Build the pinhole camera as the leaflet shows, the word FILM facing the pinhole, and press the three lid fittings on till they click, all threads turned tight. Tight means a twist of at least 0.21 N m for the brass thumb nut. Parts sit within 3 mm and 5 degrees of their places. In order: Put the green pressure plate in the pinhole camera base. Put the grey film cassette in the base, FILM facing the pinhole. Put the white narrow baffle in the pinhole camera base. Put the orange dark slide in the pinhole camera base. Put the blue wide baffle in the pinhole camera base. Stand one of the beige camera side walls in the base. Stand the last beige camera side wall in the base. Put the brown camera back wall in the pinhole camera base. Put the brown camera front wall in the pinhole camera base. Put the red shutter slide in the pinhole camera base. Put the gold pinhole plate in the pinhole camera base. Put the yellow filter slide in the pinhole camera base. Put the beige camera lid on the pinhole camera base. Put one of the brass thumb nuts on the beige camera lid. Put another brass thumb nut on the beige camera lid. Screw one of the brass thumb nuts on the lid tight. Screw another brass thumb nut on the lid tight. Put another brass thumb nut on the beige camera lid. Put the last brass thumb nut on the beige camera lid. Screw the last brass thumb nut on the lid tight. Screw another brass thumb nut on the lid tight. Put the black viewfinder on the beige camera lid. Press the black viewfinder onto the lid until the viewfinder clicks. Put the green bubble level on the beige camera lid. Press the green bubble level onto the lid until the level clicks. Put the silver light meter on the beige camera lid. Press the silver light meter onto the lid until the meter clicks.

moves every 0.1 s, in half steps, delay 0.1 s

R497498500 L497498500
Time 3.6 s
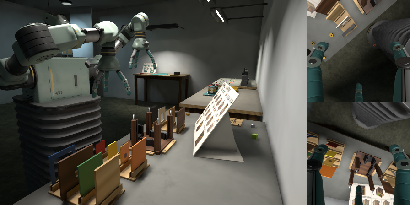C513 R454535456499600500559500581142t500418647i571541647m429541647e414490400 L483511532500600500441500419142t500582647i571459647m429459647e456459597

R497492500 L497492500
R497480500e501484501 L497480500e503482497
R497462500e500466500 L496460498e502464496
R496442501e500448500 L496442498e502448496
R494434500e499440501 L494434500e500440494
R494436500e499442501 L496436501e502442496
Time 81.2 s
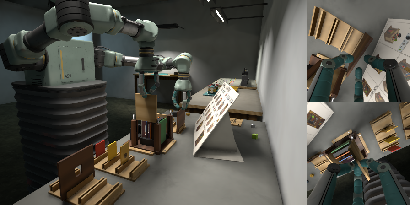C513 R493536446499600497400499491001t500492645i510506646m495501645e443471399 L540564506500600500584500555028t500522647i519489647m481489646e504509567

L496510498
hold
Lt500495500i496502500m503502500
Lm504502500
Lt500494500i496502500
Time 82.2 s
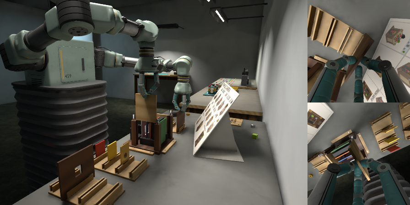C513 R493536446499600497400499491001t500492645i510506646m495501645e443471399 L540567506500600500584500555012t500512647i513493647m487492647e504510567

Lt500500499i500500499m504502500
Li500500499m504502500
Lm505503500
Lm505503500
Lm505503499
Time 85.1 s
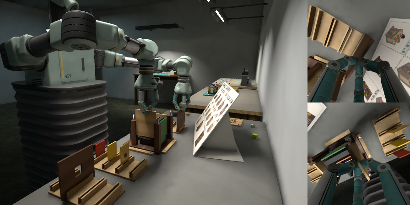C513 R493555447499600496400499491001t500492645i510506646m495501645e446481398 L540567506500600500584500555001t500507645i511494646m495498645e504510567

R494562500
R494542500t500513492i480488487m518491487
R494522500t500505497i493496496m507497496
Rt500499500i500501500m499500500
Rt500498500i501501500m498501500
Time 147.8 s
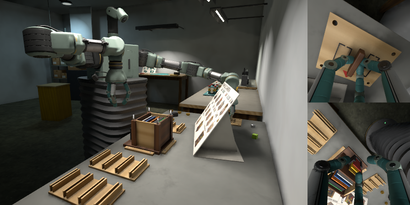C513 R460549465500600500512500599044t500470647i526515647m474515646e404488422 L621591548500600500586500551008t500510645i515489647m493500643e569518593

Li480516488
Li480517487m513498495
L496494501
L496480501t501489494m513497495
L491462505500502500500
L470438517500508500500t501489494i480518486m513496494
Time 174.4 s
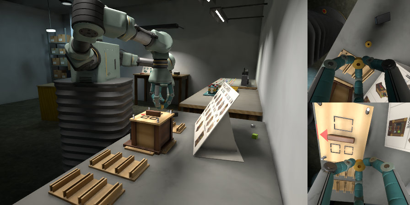C513 R507547443500600500567500426021t500483646i517510647m484510645e453471404 L521563544500600501577499563020t500517646i516491646m484491646e524512615

Rt501515493 Lt499483491i475511485
Rt502515493
Rt502515493
Rt502515493m515492493
Rt502515493
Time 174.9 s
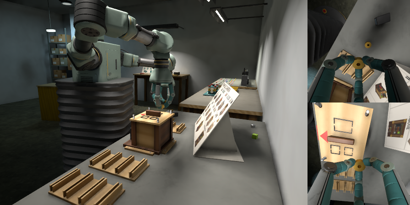C513 R508546445500600500567500426021t500483647i517510647m484510645e452471403 L522563545500600500577500564020t500517646i516491646m484491646e524511614

Rt502515493
Rt502515493m515492492
Rt502515493i478486486 Lt499483491
Rt502515493 Lt499483491
Rt502515493 Lt499483491
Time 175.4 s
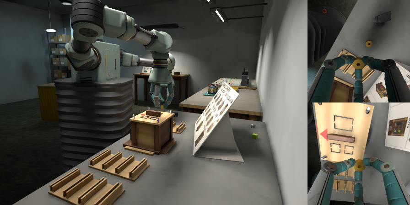C513 R507547444500600500567500426021t500483646i516510647m483510646e452471403 L522563544500600500577500563020t500517646i516491646m484491646e524511614

Rt502515493 Lt499483491
R495498489500492500500t502515493 L495490491t499483491
R491500473500482500500t502515493 L492482480500498500500t499483491
R488508464500472500500t502515493 L485466451500494500500t499483491
R490518469501468499500t502515493m515493492 L474450423500492500500t499483491
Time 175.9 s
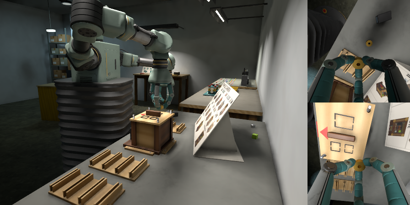C513 R507547442500600500570500429021t500483646i516510647m483510646e451472403 L521562543500600500577500564020t500517646i516491646m484491646e524511613

R491520481500474500500t502515493 L463440393500488500500t499483491
Rt502515493i477485485e500516494 L455440375500486500500t499483491i475510485
R496502498499494499500t502515493 L446448367500482500500t499483491
Rt502515493 L442458365499480499500t499483491
Rt502515493 L437468365499478499500t499483491
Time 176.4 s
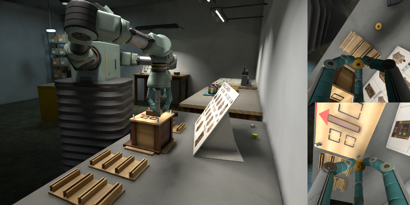C513 R506550438500600500580500441021t500483646i516510647m483510646e448475400 L514552521500600500571500570020t500517646i516490646m484491646e528505589

Rt502515493 L434478365499474499500t499483491
Rt502515493 L432490369500472500500t499483491
Rt502515493 L433500376500468500500t499483491
Rt502515493 L447508402499470499500t499483491
Rt502515493 L463514434497472500500t499483491
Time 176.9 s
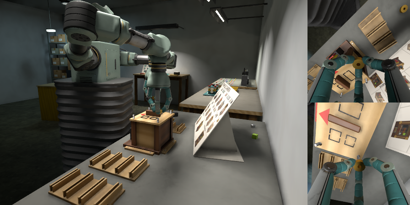C513 R506550438501600500581500441021t500483646i516510647m483510646e448475400 L501548492500600501557499582020t500517646i516490646m484491646e523503557

Rt502515493 L481510468497480500500t499483491
Rt502515493 Lt499483491
Rt502515493 Lt499483491
Rt502515493 Lt499483491
Rt502515493 L497498503t499483491
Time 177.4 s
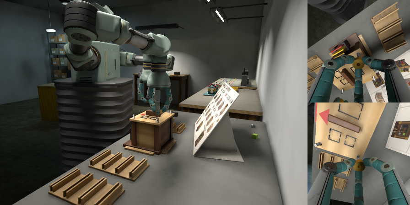C513 R506550438501600500581500441021t500483646i516510647m483510646e448475400 L496550483500600500545500589020t500517646i516490646m484491646e519506548

Rt502515493 Lt499483491
Rt502515493 Lt499483491
R497500503t502515493 L497500503t499483491
R496508504t502515493 L498510504t499483491
R494518505t502515493 L497518506t499483491
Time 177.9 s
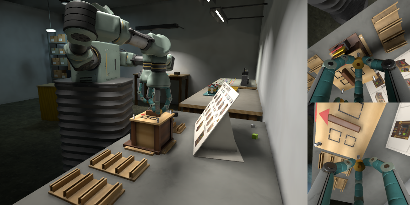C513 R506550438501600500581500441021t500483646i516510647m483510646e448475400 L496550483500600500545500589020t500517646i516490646m484491646e519506548

R493524504t502515493 L496524504t499483491
R494524503501500501500t502515493i477484485 L497522503t499483491
R496520501t502515493 L497520503t499483491
R497514503t502515493 L497516503t499483492
Rt502515493m515494493 Lt499483492
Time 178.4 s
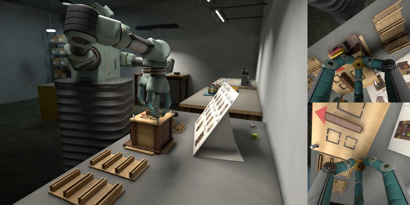C513 R505554438500600500581500441021t500483647i516510647m483510646e448477400 L496554483500600500545500589020t500517646i516490646m484491646e519509548

Rt502516492i476484484m516493492 Lt499483492
R499498501t502516492 Lt499483491
Rt502516492 Lt499483491i475510486
Rt502516492 Lt499483491
Rt502516492 Lt499483491
Rt502515492i479486487m515493492 Lt499484491i476510486m528515480
R497502503t501513494i482488489m513495494 L500502503t499486493i479508489m525513483
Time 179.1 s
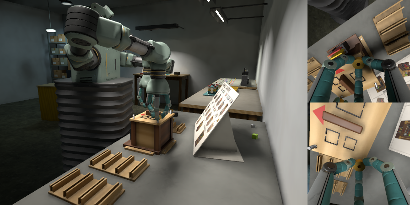C513 R505556438500600501581501441021t500483647i517509647m484510646e448478400 L496556484500600500545500589020t500517646i516490646m484491646e518510548

R497508503t501512495i484489491m511496495 L500508503500502500500t499489495i482506491m523511486
R498510504499534501500t501511496i485489492m510496496 L500510503500534500500t499490495i483505492m521510487
R500506503499580501500t501509496i486490493m508497497 L497506503500582500500t499491496i484505493m520510488
R500500503499622501500t501509496i487491493m507497497 L497500503500624500500t499491497i485504494m519510489
R499498501499640499500t501509496i486491493 L497498503500644500500t499492496i486505494m519509489
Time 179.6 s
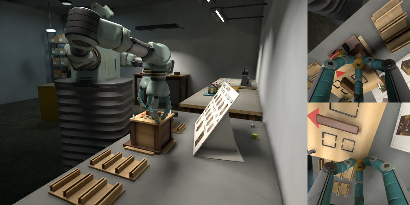C513 R505558438499600500570501428021t500483647i517509647m484511646e449479400 L496558484500600500559500580021t500518646i516490646m484491646e519510549

R499498501499646499500t501511495i485491492m509495496e499514496 L497498503500650500500t499492496
R499498501500648500500t501512495i483490491m510494495 L497498503500650500500t499492496i487505494m519507490
R497498500500648500500t501512494i482490490m511494495 L497498503500650500500t499492496i488505494
R497498500500648500500t501512494i483490491m510495495 L497498503500650500500t499492497e500464500
R497498500500648500500t501512494 L497498503500650500500t499492497i488504495
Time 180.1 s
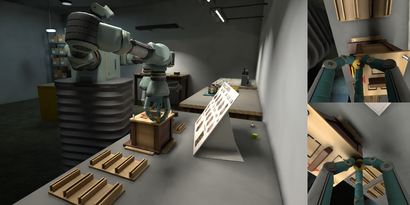C513 R505558438500600501473500404021t500483647i517509647m484510646e449483399 L496558483501600500599499486021t500519646i516490646m483492646e520500549

R496498501500648500500t501512494 L497496503500650500500t499492497
R496498501500648500500t501512494i484491491 L498496504500650500500t499491496
R496498501499646501500t501512494e506514500 L498498504501650499500
R496496501501646501500t501512495 L498498504501650499500
R496496501501648501500t501512495m510495496 L497498506501650499500e496474498
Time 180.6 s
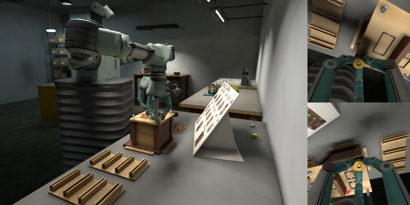C513 R505558438500600500402500478021t500482647i517509647m484510646e448487398 L496558483500600500533500406021t500519646i516490646m483492646e519491549

R496496501500648500500 L497496506501650501500
R494496503499648501500t501512495 L497498506501650501500
R496496504499648501500 L498496504501650501500
R496496504501648501500e501516499 L498496504500650500500t499491497i488505495m518506491
R496496504500648500500 L500496506500650500500
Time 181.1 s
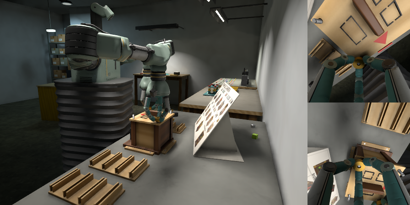C513 R505558438500600500434500575021t500482647i516509646m483510646e448490397 L496558483500600500431500428021t500519646i516490647m484491646e518485549

R497496503500646500500 L498496504500650500500
R497496503500646500500 L500498506500652500500t499491496i487505494
R498496504500646500500 L500498503500652500500
R498496504500648500500e503516500 L500498503500650500500e495490494
R498496504501646501500t501511495i486492492m509495495 L500498503501648499500t499493496i488504494m515507492
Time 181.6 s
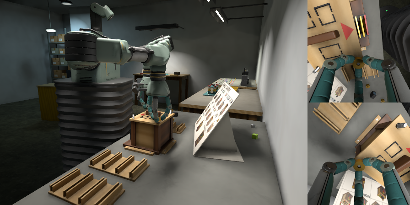C513 R505558438500600500535500594021t500482647i517509647m483510646e448494397 L496558483500600500404500529021t500518646i517490647m484490646e516480548

R498496504500616500500t500505498i494496497m504498498 L500498503500618500500t500497499i495502498m507503497
R500496503500572500500t500499500i501500500m500501500 L500496503500574500500t500501500i501500500m500499500
Rt500498500i501501500m499501500 L500496503500532500500t500502500i502499500m499499500
Rt500497500i502502500m497502500 Lt500503500i503498500m498498500
Rt500497500i503502500m496502500 Lt500503500i503498500m497498500
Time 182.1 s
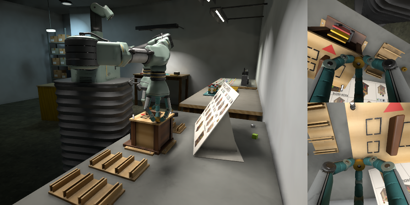C513 R505558438500600500589500545025t500480647i518510647m482510646e448496397 L496558484500600500450500587025t500520647i518490647m483490647e516477548

Rt500493499i505503499m495503500 L497498503t500505500i505497500m495497500
R497498503i504502500 Li503498500
Rt500496500m498501500 Lt500503500
Rt500499500
R497496503500486500500 L497498503500486500500
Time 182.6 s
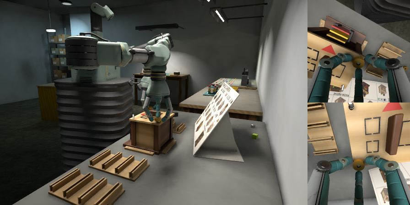C513 R505558438500600500589500545037t500473646i523513647m477513646e448496397 L496558484501600500451500587036t500526647i523487647m478487646e516477548

R497496503500442500500 L497498503500442500500
R499496501500396500500 L497498503500396500500
R499498501500362500500 L497496503499366499500
R499498501500352500500e503478503 L500496503499356499500e508524503
R498496504500348500500 L498498504499352499500
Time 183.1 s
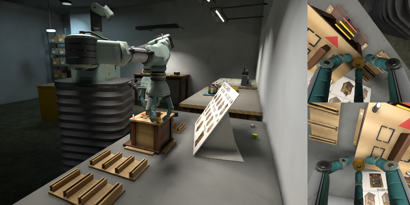C513 R505558438500600500559500581037t500473647i523513647m477513646e448495397 L496558484500600500417500556036t500526647i523487647m478487646e516479548

R498496504500348500500 L498498504499352501500
R498498504499348499500 L497498503499352499500
R497498503499348499500 L497498503499352499500
R497496503499348499500 L497498503499352499500
R496496501500348500500e504478504 L497498503500352500500e507532504
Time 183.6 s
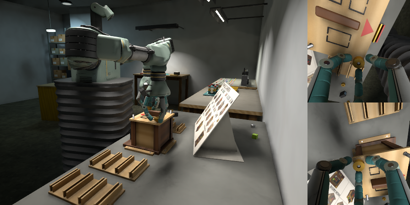C513 R505558438500600500454500589037t500473647i523513647m477513646e448491397 L496558484501600500412501453036t500526647i523487647m478487646e517483548

R497496503500348500500 L497496503499352501500
R500496503500350500500 L498496504500352500500
R500496503500350500500 L500498503499352499500
R499496501500348500500 L499498501499352499500
R496498501500348500500 L496498501499352499500e503540497
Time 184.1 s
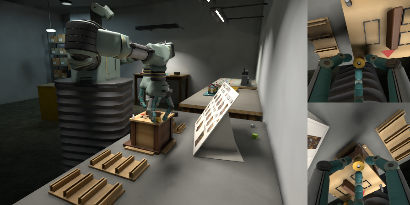C513 R505558438500600500400500498037t500473647i523513647m477513646e448487398 L496558484500600500500500400036t500526647i523487647m478487646e519489549

R497498503500348500500 L497498503500352500500
R497496503500348500500e505480506 L497498503500352500500
R497496503500348500500 L498498504500352500500
R499496501501348499500 L497498503499352499500
R497498503501350499500 L497496503499354499500
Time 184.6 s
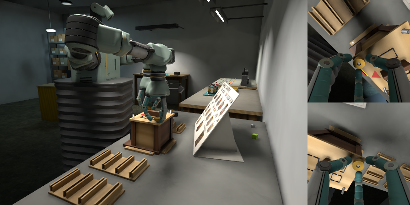C513 R505558438499600500457500410037t500473647i523513647m477513646e449483399 L496558484500600500588500453036t500526647i523487647m478487646e520497550

R499498501501350499500e505482506 L497496503499354499500e500546497
R497498503499348499500 L497496503500352500500
R498496504499348499500 L497498503500352500500
R498496504499348499500 L499498501500352500500
R497496503500348500500 L499498501499354499500
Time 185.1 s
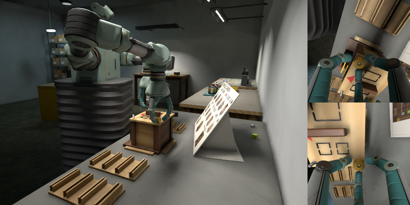C513 R505558438500600500562500421037t500473647i523513647m477513646e449479399 L496558484500600500583499556036t500526647i523487647m478487646e519506549

R499496501500362500500t500505500i495498500m504498500 L497498503499366499500t500495500i495503500m504502500
R499496501500404500500 L497498503499406499500
R500496503500448500500t500505500i495498500m504498500 L498498504500450500500t500495500i495503500m504502500
R497498503t500505500i495497500m504498500 Lt500495500i495503500m504503500
R497498503t500505500i499499500m504498500 L500498503500496500500t500495500i495503500m504503500
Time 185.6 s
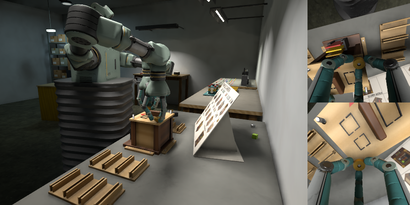C513 R505558438500600501600500495029t500478646i519511647m481511646e449477400 L496558484501600500514500599028t500521647i519489647m481489646e518513548

Rt500505500m504497500 Lt500495500i497502500m500501500
Rt500501500i498498499m500499500 Lt500498499i496502498m503502499
Rt500504498i492495496m505496497 Lt500495497i491505495m508505496
R497498503500516500500t500507496i487492494m509494495 L497498503500514500500t500491495i486508492m513508493
R497498503500558500500m510494495 L497498503500558500500i487507493
R497498503500604500500i489493495e503508500 L498496504500602500500m512507494e504476504
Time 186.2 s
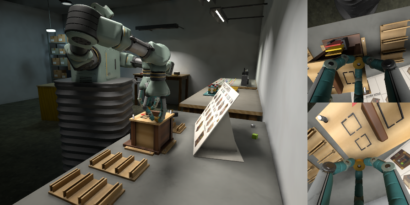C513 R505558438500600501600500496023t500482646i517511647m483510646e449477400 L496558484501600500513500599022t500518646i516491647m483490646e518513548

R497498503500636500500t500507497 L500496503500634500500t500491496
R497496503499646501500t500508497i487493494m510493495 L499496501500644500500m513506494
R497496503499648501500t500509496i486492493m511492494 L499496501500648500500
R499498501500648500500t500510496i485491493m512492494 L497496503500648500500i487508493m514507493
R499498501500648500500i485492493 L497498503500648500500t500490495i486508493
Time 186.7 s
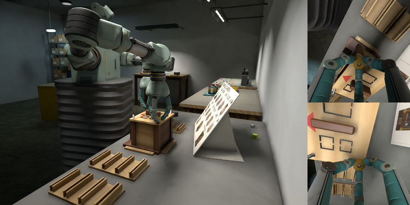C513 R505558438499600500560501420022t500482646i517510647m484510646e449480399 L496558484501600500585499553021t500518646i516491646m483490646e519506549

R499496501500650500500e499514496 L496498501500648500500
R497496503500650500500t500511495m511492494 L496496501501648501500i487507493
R499498501500650500500 L496496501501648501500e499468499
R499498501500648500500 L496496501501648501500
R499496501500648500500 L494498503500648500500
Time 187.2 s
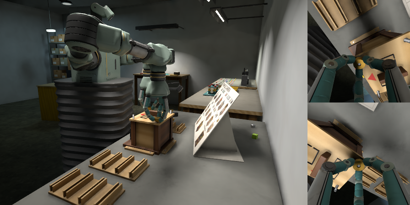C513 R505558438500600501457501410021t500481646i516510646m484509646e448483398 L496558484501600500586500450021t500518646i515492646m482491646e520496549

R497498503499648501500 L497498503500648500500
R497498503499650501500 L496498504500648500500
R497498503499650501500i488492493m513493493 L496496504500648500500
R496498501500650500500e501516499 L496496504500648500500e493474496
R496496501500648500500 L496498504500648500500
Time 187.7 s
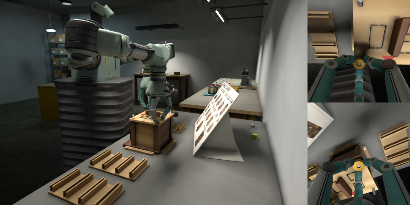C513 R505558438500600500400500496021t500481646i516510646m484509646e448487398 L496558483501600500496500400021t500519646i516492646m483491646e519489549

R496496501500648500500 L496498507503648500500m514505493
R496496501500648500500 L496496507503648500500
R499498501500650500500 L496496507503648500500
R499498501500650500500 L498498507501648501500
R497498503499650501500e507512502 L498498507500648500500
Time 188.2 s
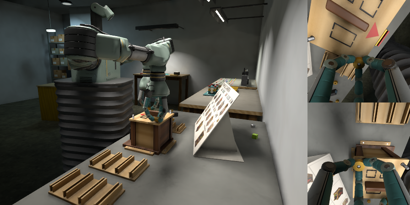C513 R505558438500600501441500581021t500482646i516510646m483510646e447491397 L496558483501600500415501447021t500518646i516492646m483490646e517483548

R497496503499648501500 L498498507500648500500
R497496503501648501500 L498496507501648499500e497490500
R497498503500648500500 L500496506501648499500i485506493m512507494
R499498501500636500500t500506497i491494496m508494496 L500498506503634500500t500493498i490504496m508505497
R499496501500594500500t500501499i497499499m502498499 L500498506501594501500t500499499i498501499m502501499
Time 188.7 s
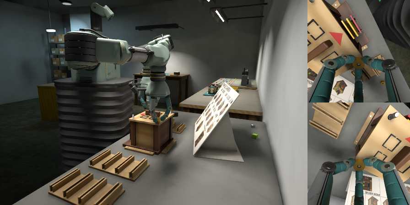C513 R505558438500600501554500584022t500482646i517510646m484511646e448494397 L495558483501600500420501559021t500518646i516492646m484490646e516479548

R499496501500550500500t500499500i500501500m499500500 L500498506500550500500t500501500i501500500m500499500
R499496501500518500500t500498500i501502500m497501500 Lt500503500i503500500m499499500
Rt500497500i502502500m496502500 Lt500504500i503499500m498498500
Rt500494500i504503499m495502500 Lt500505500i505498500m496497500
Lt500505500i505497499m496498500
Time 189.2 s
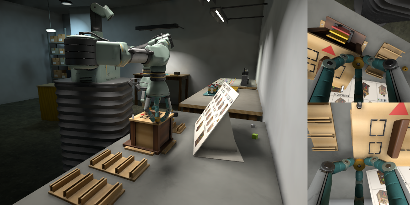C513 R505558438500600500584500554027t500480646i519512647m482512646e448496397 L496558484501600500451501587027t500521646i519490647m482489646e516478548

Rt500496500i503501500m497501500 Li503497499
R497498503500486500500 L499496501500486500500i501498500
R497498503500442500500 L499496501500442500500m499500500
R498498504500396500500 L499496501500398500500
R498496504499364499500 L497498503500366500500
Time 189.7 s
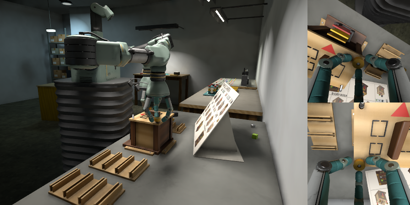C513 R505558438500600500579500562036t500474646i523514647m478513646e448496397 L496558484501600500443500582036t500526646i523487647m478487646e516478548

R498496504499354499500e501476501 L498498504500356500500
R497496503500350500500 L498498504499354499500
R497496503500350500500 L498496504499354499500t500501501
R499496501500350500500 L499496501499354499500e507528502
R500498503500352500500 L497498503500352500500
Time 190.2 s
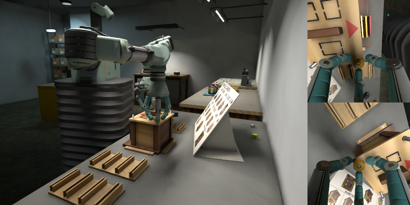C513 R504558438500600500487500599037t500474646i523514647m478513646e448492397 L496558484501600500400501495037t500526646i523487647m477487646e517481548

R497498503499352499500 L499498501500352500500
R498498504500352500500 L500498503499352499500
R497496503500350500500e504480504 L499496501499354499500
R497496503500350500500 L497496503499354499500
R497496503499350499500 L497496503499354499500
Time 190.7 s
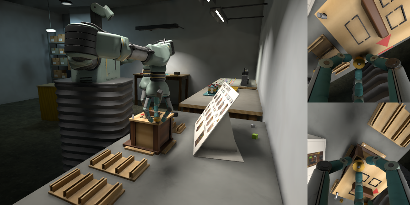C513 R504559438499600500406499535037t500474646i523514647m478513646e448488397 L496558484501600500457501410037t500527647i523487647m477487646e518486549

R497496503500352497500 L498498504499354499500e507540504
R497496503500352500500 L497498503499354499500
R500496503500352500500 L497498503499354501500
R498498504500350500500e505478506 L497498503500352500500
R500498503500350500500 L498498504500352500500
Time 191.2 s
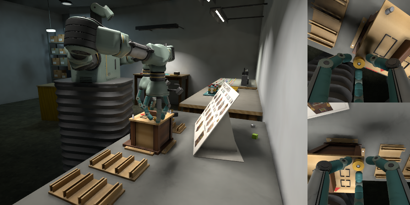C513 R504558438500600500426500433037t500474646i523514647m478513646e448485398 L496558484501600500558500419037t500527647i523487647m477487646e519493549

R497496503500350500500 L497498503500352500500
R497496503500350500500 L497496503499354499500
R497496503500352500500 L499496501499354499500
R497498503500352500500 L499496501499354499500e497546497
R499498501499352499500 L499498501500354500500
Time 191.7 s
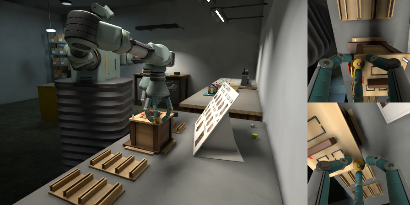C513 R504558438499600500526500403037t500474646i523514647m478513646e449481399 L496558484501600500599499513037t500527647i523487647m477487646e520501550

R499496501500350500500e504500502 L497498503500354500500
R497496503500350500500 L497498503500354500500
R498496504500364500500t500504500i496497500m503498500 L497496503499366499500t500494500i495503500m504502500
R497498503500406500500 L497498503499406499500
R498498504500450500500i496497500 L497498503499450499500t500494500m504502500
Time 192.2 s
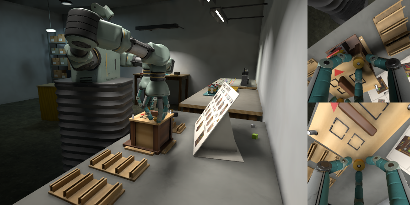C513 R504558438500600500597500477035t500475646i522513647m478513646e449480399 L496558484500600500537499593036t500526647i522487647m478487646e519510549

R497498503500482500500t500504501i495497500m503498501 Lt500494500i495503500m504503500
Rt500504501i495497500m503498501 Lt500494500i495503500m504503500
R499496501t500504500i499500500m504497500 Lt500494500i498501500m504503500
Rt500506500m505497500 Lt500496498i495503497m504503498
Rt500502499i497498499m502498499 Lt500492495i490506494m510506495
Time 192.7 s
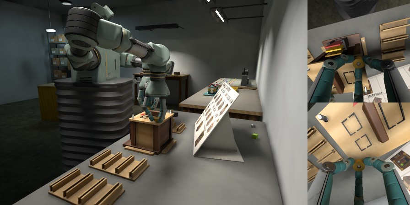C513 R504558438500600500600500499025t500481647i518511647m483510647e449479400 L496558484501600500516500599024t500518648i518490648m482489647e518512548

Rt500506497i491494496m506496497 Lt500494497i492505496m507504496
Rt500509495i486492493m510494494 Lt500499500i499501500m501501500
Ri487492494 L500496503t500501501i502499501m498499501
Rt500510495i486492493m511493494 Lt500503501i503498501m497498501
Rt500510496 Lt500504500i504498500m496498500
Rt500508496i488493494m509494495 Lt500507500i505497500m495497500
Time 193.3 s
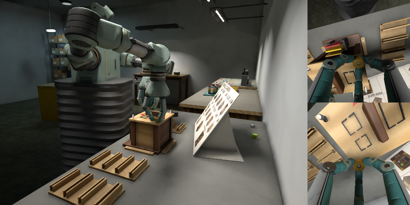C513 R504558438500600500600500499022t500482647i517510647m484510646e449479400 L496558484501600500516500599026t500520648i519489648m481489647e518512548

Rt500509496i486493494m511494495 Lt500511499i508495499m491495499
Rt500511496i485492493m512493494 Lt500508499i505497499m495497499
Rt500512495i484491492m513492493 Lt500504499
hold
hold
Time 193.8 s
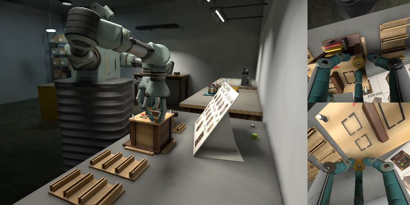C513 R504558438500600500600500499022t500482647i517510647m484510646e449479400 L496558484501600500516500599044t500530647i526485646m474485646e518512548

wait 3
L497498503500500503500
hold
hold
L498498504
hold
hold
L497498503
Lt500495500i497502500m503502500
Lt500494500i496502500m504502500
